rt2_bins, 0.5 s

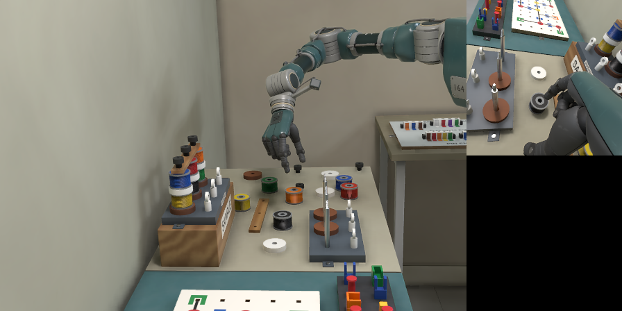R 498 -176 140, -18 29 -94, 83 55 1, 49, tips 15 3 124, 15 90 125, 6 43 74, -10 40 66, -21 39 60. Base. Camera 1220 1091 620, -38 -87 -30, -91 42 -6

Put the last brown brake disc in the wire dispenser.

0 119 35 106 128 128 115 126 128 128 128 128 128 128 128 128 128 128 128 128 128 128 128 128 128 128
